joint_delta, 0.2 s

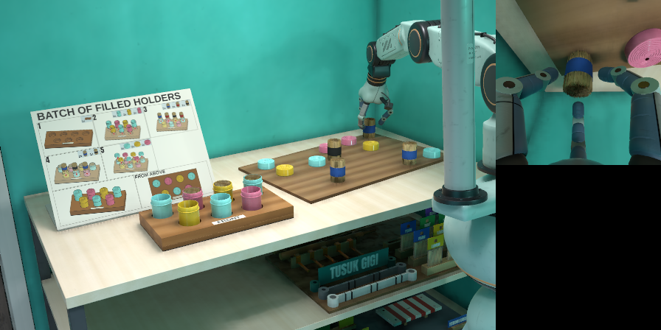R joints 16 74 29 2 49 -71, 761 -228 70, 36 -11 -93, 57 81 13, 59, tips 0 -38 147, 33 19 147, -32 18 147. Torso joints 302. Base. Camera -816 958 602, 86 -40 -33, -44 -90 -5

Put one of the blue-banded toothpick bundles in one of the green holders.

R500503499500498500501t500500500i500500500m500501500 B500500500
